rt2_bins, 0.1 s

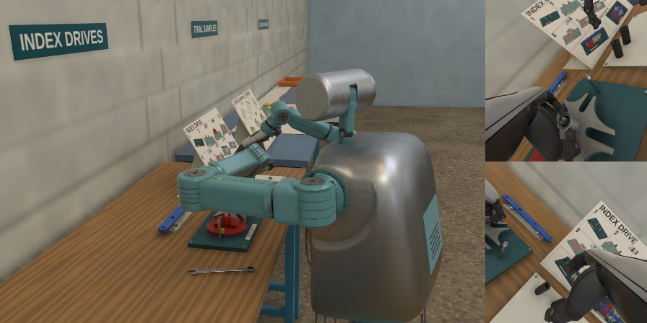R 544 -286 118, 0 0 -100, 95 32 0, 78, tips 15 3 124, 24 94 126, 6 96 125. L 482 -50 45, 0 -4 -100, -100 7 0, 15, tips 17 -25 108, 18 -66 110, 6 -45 63. Base. Camera -273 1158 632, 49 -82 -29, -86 -50 -2

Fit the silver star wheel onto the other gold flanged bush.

0 130 131 124 128 128 127 106 128 132 128 128 125 128 128 125 128 128 129 134 128 128 128 209 128 129 128 128 127 128 128 128 128 128 128 128
